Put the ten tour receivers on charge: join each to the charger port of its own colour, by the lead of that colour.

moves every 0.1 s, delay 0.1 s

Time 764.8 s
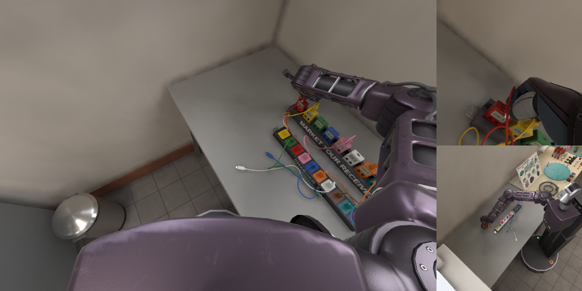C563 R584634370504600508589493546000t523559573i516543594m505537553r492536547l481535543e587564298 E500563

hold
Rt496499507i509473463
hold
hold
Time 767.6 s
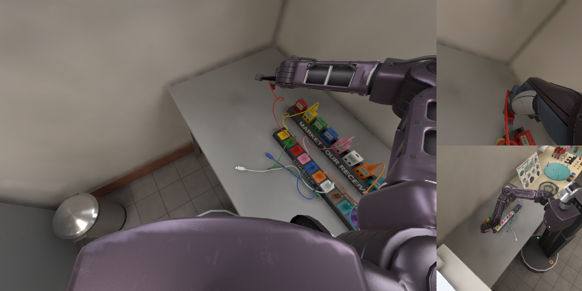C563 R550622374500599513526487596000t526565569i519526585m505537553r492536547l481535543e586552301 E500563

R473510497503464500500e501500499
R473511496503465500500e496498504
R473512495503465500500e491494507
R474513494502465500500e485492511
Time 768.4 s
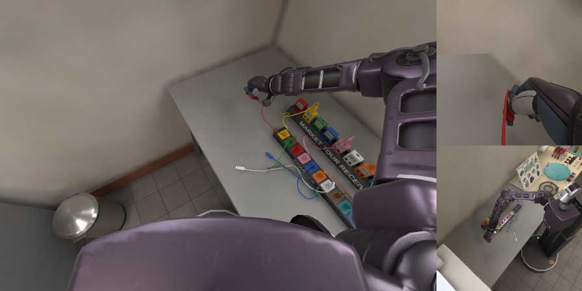C563 R527632371486598513431481570000t526565569i519526585m505537553r492536547l481535543e573549309 E500563

R469521490502465502500e473530510
R470526489501471501500e478542505
R474531490500479501500e478546501
R479535493500488501500e476545498
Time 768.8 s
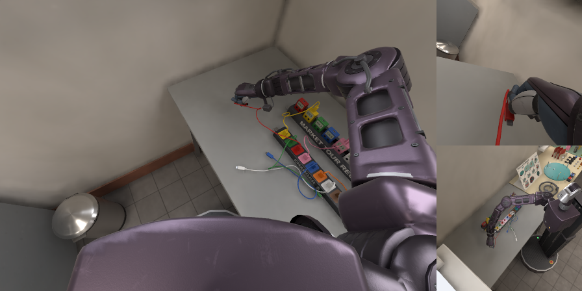C563 R517639368480598509409478537000t526565569i519526585m505537553r492536547l481535543e566558312 E500563

R485537495e479544494
R492532497e484536492
R497523498e487527493
R499512499
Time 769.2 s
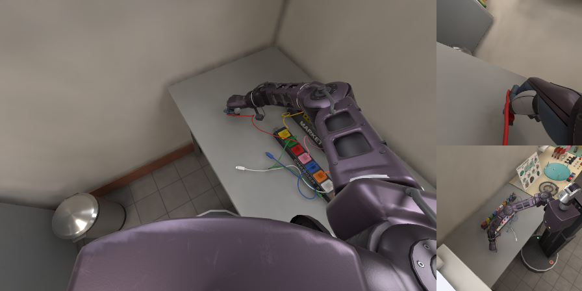C563 R511653366478597506406477527000t526565569i519526585m505537553r492536547l481535543e557575310 E500563

R500504499
hold
hold
hold
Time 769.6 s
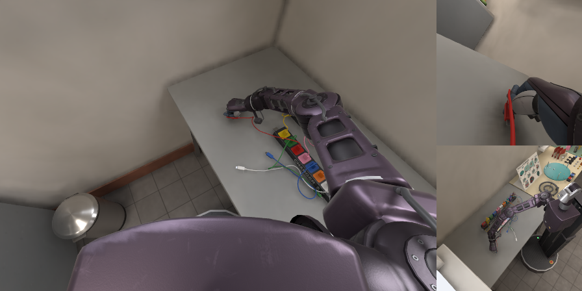C563 R511657366478597506406477527000t526565569i519526585m505537553r492536547l481535543e555578309 E500563

hold
R499500499500500499500t496492511i503490484
R499500500500500497500t494486514i501498493m500500502r500500501l500500501
R499499500499500496500t492470520i497517505m500499503r500499503l501497503
R499498500499500496500t491461521i495529507m500499507r500497506l501498506
R499498499499500495500t488456519i495531505m500500505r500498506l501499504
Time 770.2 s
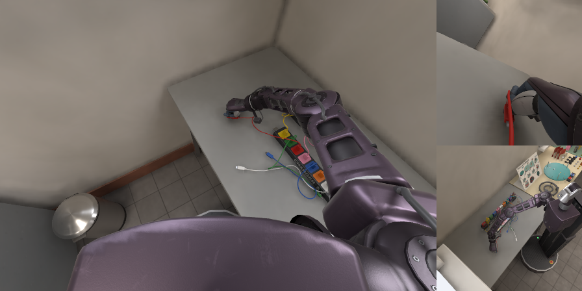C563 R511657366482598505406481527000t525557575i518533588m505537555r492536549l482533545e554577310 E500563

R499498499499500495500i497521501m500500503l500500502
R499498499499500495500t495484503i499508499m500500502r500500503l500500501e500495502
R499498499498500495500t498496500m500500503l500500501
R499498499498500495500
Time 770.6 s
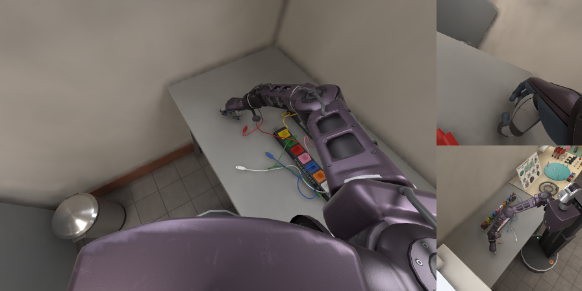C563 R511656366487599504405487527015t514520591i514559591m505537560r492534554l482533548e554575311 E500563

R498498499499500495500l501500501
R498498499499500496500e499497501
R498498499499500497500
R498498500
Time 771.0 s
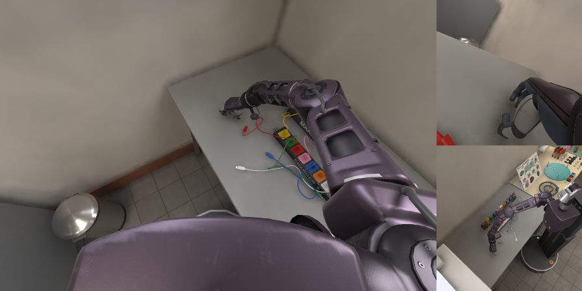C563 R511656366494600502404493527015t513520590i514559591m505537562r492534555l482533550e553573312 E500563

R497498500
R496498500
R496497500
R495496500
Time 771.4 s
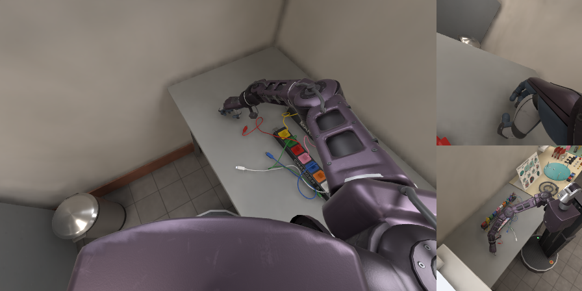C563 R511655366495600501404495527015t513520590i514559591m505537562r492534555l482533550e552573312 E500563

R495495500
R496493500
R498488499
R501482499
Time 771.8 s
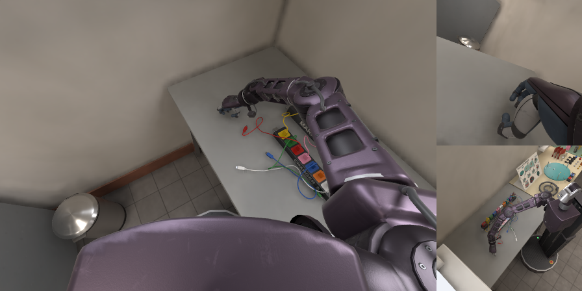C563 R509654366495600501404495527015t513520590i514559591m505537562r492534555l482533550e552571312 E500563

R503479498
R503484498
R501493498
hold
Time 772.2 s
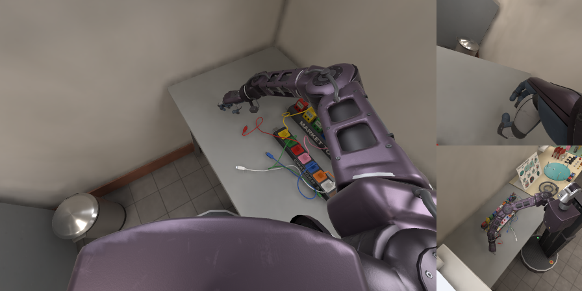C563 R510647366495600502404495528015t513520590i514559591m505537562r492534555l482533550e556564313 E500563

hold
hold
R516495488498506494500e520483497
R533491476496511488500e531466497
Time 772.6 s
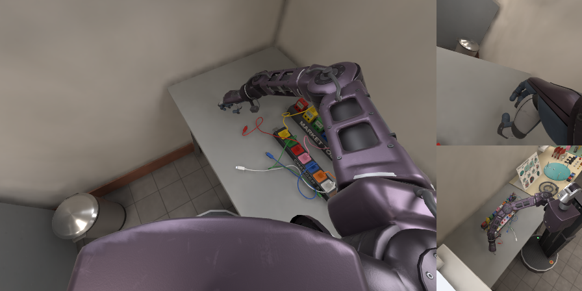C563 R510647366496600501404495528015t513520590i514559591m505537562r492534555l482533550e556564313 E500563

R541490471495515486500e529457496
R538496473495514487500e515465498
R527506480495511490500e507484498
R516513488497506494500e503500499
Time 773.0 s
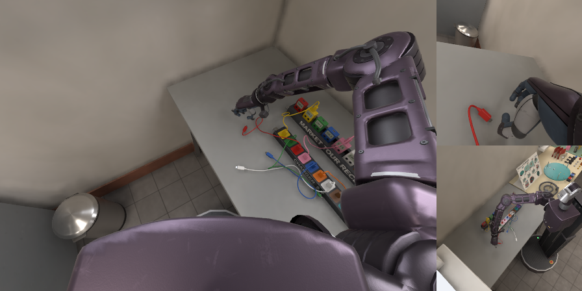C563 R526644355513599494412514545016t513520590i514559591m505537562r492534555l482533550e566550312 E500563

R507511494498503497500e502506499
Re500503500
hold
hold
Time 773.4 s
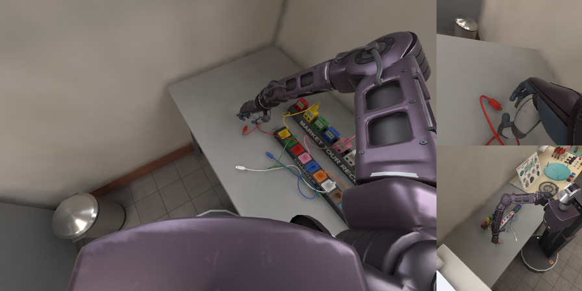C563 R529648353516598491414518548016t513520590i514559591m505537562r492534555l482533550e567550312 E500563

hold
R496508493501500501500
R493516487
R494518488
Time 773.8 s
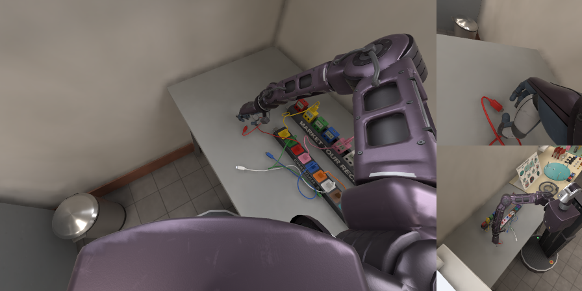C563 R529650352515598492414517548016t513520590i514559591m505537562r492534555l482533550e567551312 E500563

R497514494
R499512498
R499510499
R499507499
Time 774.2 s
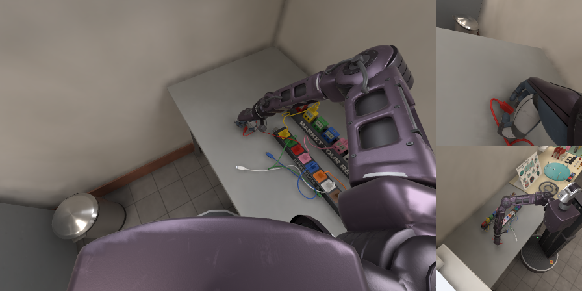C563 R528656350515599492414517548016t513520590i514559591m505537562r492534555l482533550e566555312 E500563

R499503500
hold
hold
hold
R499501499
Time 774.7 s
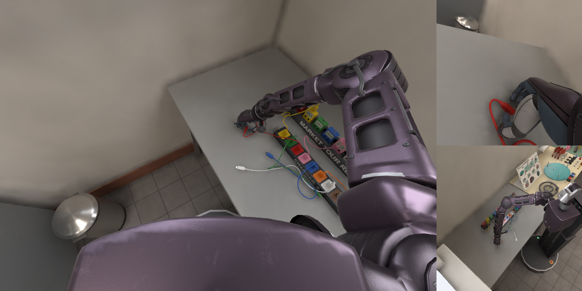C563 R528657350515599492414517548016t513520590i514559591m505537562r492534555l482533550e566557312 E500563

hold
R499501499
hold
Ri500500501
hold
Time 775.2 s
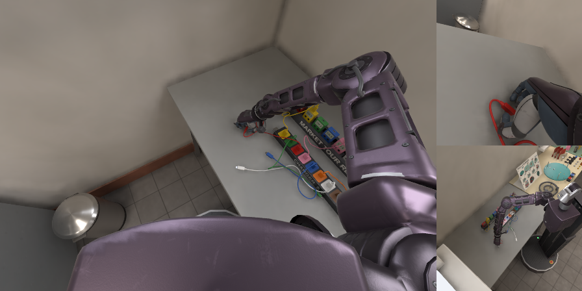C563 R527658350515599492414517548015t513520590i514559591m505537562r492534555l482533550e566558312 E500563

hold
R500501499
R500502499
hold
hold
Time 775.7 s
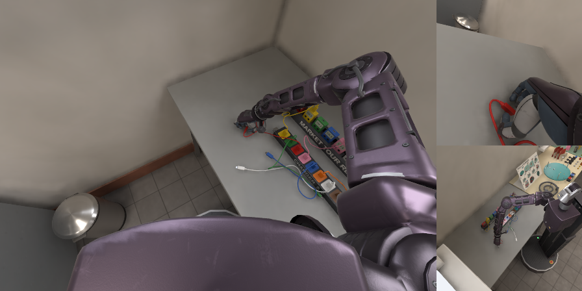C563 R527658350515599492414517548015t513520590i514559591m505537562r492534555l482533550e566558312 E500563

Rt501505500i500496501
hold
Ri501495500
Ri501495500
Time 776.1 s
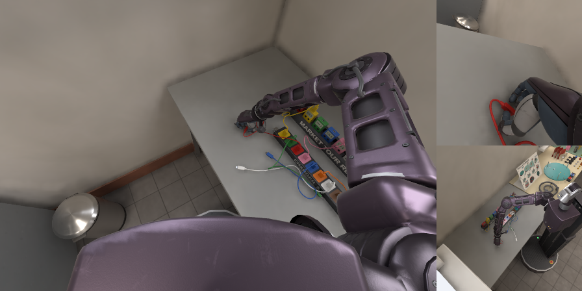C563 R527658350515599492414517548010t514524590i514555591m505537562r492534555l482533550e566558312 E500563

Rt500501500i500495500
Rt500497500i500496501
Ri500496501
Ri501496501
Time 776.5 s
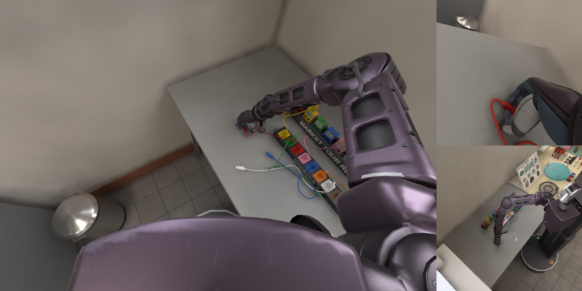C563 R527658350515599492414517548007t514524590i515550591m505537562r492534555l482533550e566558312 E500563

Ri501496500
Rt500499500i501495500
Ri500496500
Ri500496500
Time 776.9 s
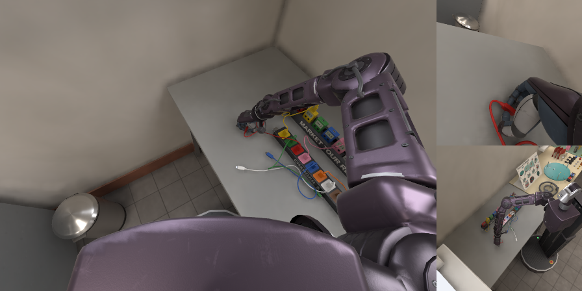C563 R528658350515599492414517548006t514522590i516544591m505537562r492534555l482533550e566558311 E500563

Ri500496499
Ri500498500
Rt500504499i500498499
Rt501507498i501496497m500500498r500500498l500500498
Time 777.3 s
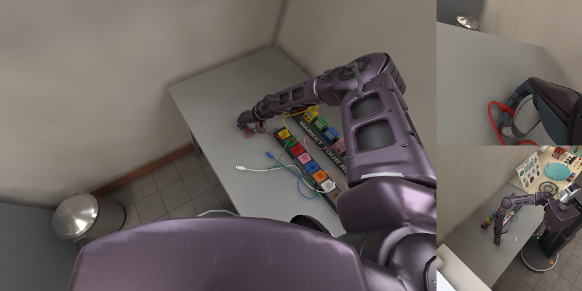C563 R528658350515599492414517548005t514521590i516541591m505537562r492534555l482533550e566558311 E500563

Rt501508497i501495496m500500497
Rt500506498r500500497
R499498499t500504498i501493496m500500497l501500498
R499494499i500493496r500500498
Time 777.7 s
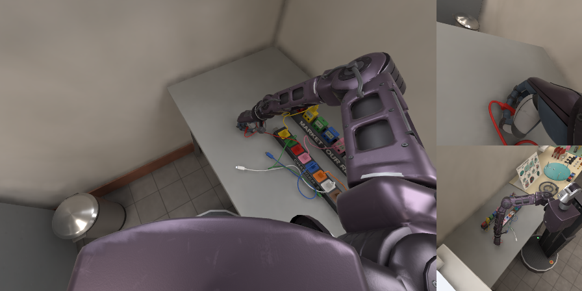C563 R528658350515599492414517548001t515526590i517542591m505537559r492534553l482533548e566558312 E500563

R499488499m500500497r500500498l501501498
R499483499
R499477499i501493495m500500497r500500498l500500498
R499473499
